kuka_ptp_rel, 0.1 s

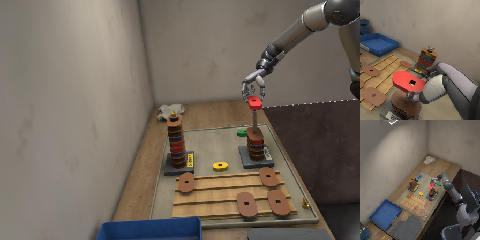R joints 153 6 -87 121 83 -72 -74, 281 -465 247, 38 37 -85, 70 -71 0, 24, tips 13 14 104, 13 63 105, 5 38 53, -8 36 47. Torso joints 736. Base. Camera 1143 164 622, -59 -72 -38, -74 66 -11

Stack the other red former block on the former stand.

PTP_REL {A1 0.04, A2 -0.05, A3 -0.01, A4 -0.02, A5 -0.06, A6 0.01, A7 0.07}
GRIP(8.7)
